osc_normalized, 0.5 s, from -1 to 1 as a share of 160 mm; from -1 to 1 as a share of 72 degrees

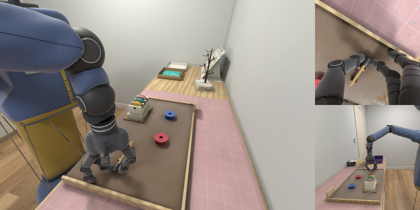R 663 -86 46, -2 7 -100, -71 -70 -4, 40, tips 0 -19 177, 15 68 178, -15 18 180. Camera 934 -269 455, -48 73 -49, 83 56 3

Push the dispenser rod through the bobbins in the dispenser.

[-0.099, 0.107, 0.187, 0.001, 0.000, 0.004, 0.68, 0.000, 0.042, -0.018, 0.000, 0.000, 0.000, 0.000, -0.027, -0.010]
